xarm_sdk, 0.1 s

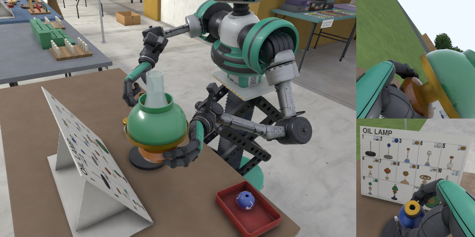R 530 180 200, -7 57 -82, 99 12 0, 43, tips 16 15 124, 24 72 125, 6 73 125, -10 43 56, -22 42 51. L 564 456 243, 100 0 5, 0 -100 4, 80, tips 13 3 125, 23 -91 126, 5 -93 125, -8 -30 78, -22 -42 51. Base. Camera 726 886 618, -35 -76 -55, -92 39 5
right.set_servo_cartesian([529.6, 180.0, 200.5, -179.8, -35.0, 96.7])
right.set_gripper_position(377)
right.move_thumb(15.6, 14.8, 124.5)
right.move_index(24.4, 71.9, 125.2)
right.move_middle(5.8, 72.8, 125.3)
right.move_ring(-10.3, 43.2, 55.9)
right.move_little(-22.0, 42.0, 50.7)
left.set_servo_cartesian([563.7, 456.2, 243.1, 42.5, -86.3, 137.4])
left.set_gripper_position(705)
left.move_thumb(12.9, 2.6, 125.2)
left.move_index(23.5, -90.5, 126.0)
left.move_middle(4.9, -93.5, 125.3)
left.move_ring(-8.4, -30.5, 77.5)
left.move_little(-22.1, -41.6, 50.5)
base.move(0.0, 0.0, 0.0)

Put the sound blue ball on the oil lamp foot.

right.set_servo_cartesian([527.5, 196.8, 199.9, -179.7, -34.2, 96.7])
right.set_gripper_position(246)
right.move_thumb(17.7, 38.0, 120.3)
right.move_index(22.9, 60.5, 122.6)
right.move_middle(6.3, 60.6, 121.5)
right.move_ring(-10.7, 42.7, 55.6)
right.move_little(-21.6, 42.0, 50.6)
left.set_servo_cartesian([562.9, 455.6, 245.1, 40.7, -86.2, 139.3])
left.set_gripper_position(577)
left.move_thumb(18.6, -44.0, 122.2)
left.move_index(22.1, -69.1, 125.4)
left.move_middle(5.9, -69.5, 122.2)
left.move_ring(-8.5, -31.3, 79.9)
left.move_little(-22.0, -41.6, 50.5)
